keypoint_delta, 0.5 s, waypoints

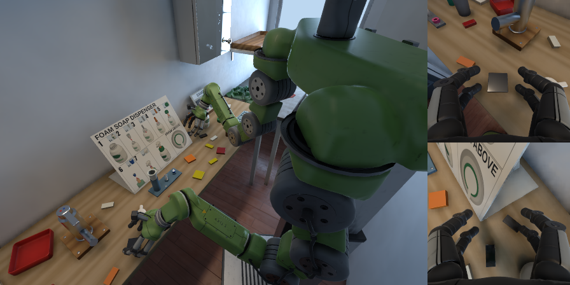R -150 649 913, -52 81 -26, -45 0 89, 85, tips 18 -53 147, 18 47 147, -18 47 147, -18 -47 147. L -286 662 300, -75 66 -10, -13 0 99, 66, tips 18 41 147, 18 -40 146, -18 -40 146, -18 40 146. Base. Camera 712, -1 63 77, 100 2 0

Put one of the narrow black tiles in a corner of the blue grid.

R485495520519505519525505443t500517500i500482500m500485500r500518500 L500500500500500504501500495t500500500i500499500m500499500r500501500 B500500500
